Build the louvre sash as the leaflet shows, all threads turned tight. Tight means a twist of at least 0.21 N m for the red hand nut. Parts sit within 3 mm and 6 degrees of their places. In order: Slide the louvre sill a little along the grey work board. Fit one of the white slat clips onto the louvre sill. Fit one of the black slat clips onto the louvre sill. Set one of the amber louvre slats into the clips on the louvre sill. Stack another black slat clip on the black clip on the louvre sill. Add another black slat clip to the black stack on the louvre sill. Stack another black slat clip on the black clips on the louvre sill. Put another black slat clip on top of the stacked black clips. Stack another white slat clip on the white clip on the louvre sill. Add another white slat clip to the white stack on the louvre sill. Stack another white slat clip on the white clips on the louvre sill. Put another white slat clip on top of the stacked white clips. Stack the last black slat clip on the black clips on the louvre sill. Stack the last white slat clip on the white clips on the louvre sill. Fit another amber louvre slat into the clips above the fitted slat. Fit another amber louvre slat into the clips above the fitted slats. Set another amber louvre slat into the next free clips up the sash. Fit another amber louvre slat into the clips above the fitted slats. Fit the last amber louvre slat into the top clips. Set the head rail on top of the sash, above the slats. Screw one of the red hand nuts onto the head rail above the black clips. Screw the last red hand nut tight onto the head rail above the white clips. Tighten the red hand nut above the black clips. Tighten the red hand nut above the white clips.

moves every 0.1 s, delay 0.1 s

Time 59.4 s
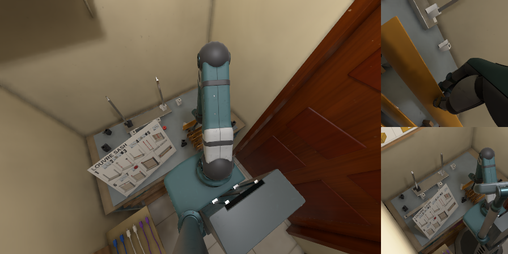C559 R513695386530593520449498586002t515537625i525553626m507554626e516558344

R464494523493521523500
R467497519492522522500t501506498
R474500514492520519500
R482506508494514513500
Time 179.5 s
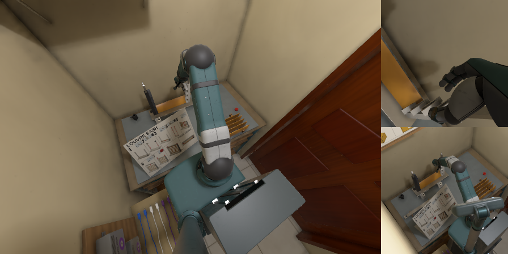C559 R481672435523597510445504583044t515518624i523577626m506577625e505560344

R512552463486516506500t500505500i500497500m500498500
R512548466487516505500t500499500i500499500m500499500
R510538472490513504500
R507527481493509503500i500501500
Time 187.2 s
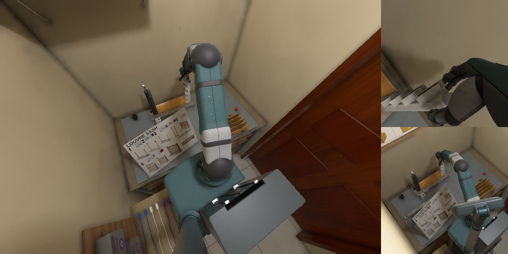C559 R491657448526595517446500584050t515515624i524580626m507580625e510560344

R475486475500493498500
R466498464501489497500
R460507455501487497500
R457512450501486497500
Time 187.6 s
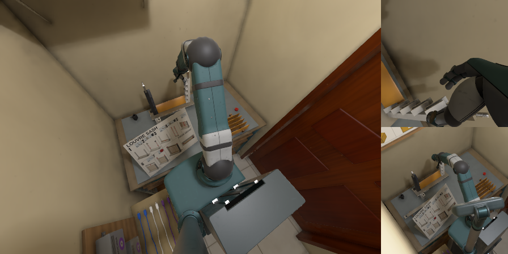C559 R480653436526594521436501577058t515511624i524583626m507583625e507552337

R456514450501485497500
R456517450501485497500
R456518450501485497500
R455520452501485497500
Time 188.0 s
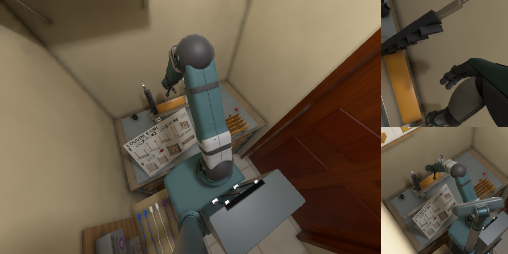C559 R463659416525592529422502562058t515511624i524583626m507583625e501548329

R453521455500484497500
R449524461500485498500
R446526467500486499500
R443529478500488500500
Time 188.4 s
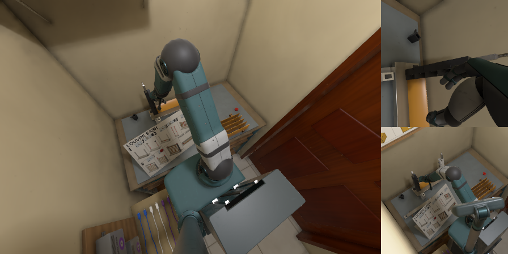C559 R444668399522591535410505543058t515511624i524583626m507583625e492548326

R441530487500489500500
R440532496500491501500
R440532501501493502500
R441533505501494502500
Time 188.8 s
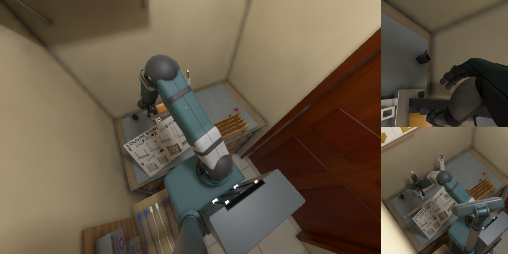C559 R420681395517591538405505530058t515511624i524583626m507583625e479559329

R442533507501495503500
R444533507501495503500
R448531507501496503500
R459525506501497503500
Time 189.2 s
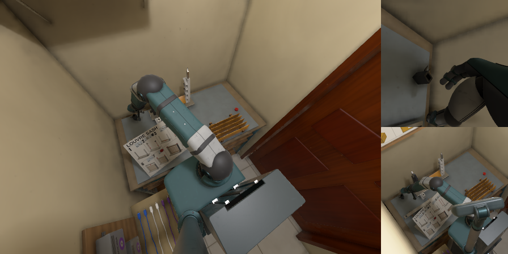C559 R397695398512591540403502523058t515511624i524583626m507584625e466578333

R470517505
R484508503501499502500
R494502501
R499500500
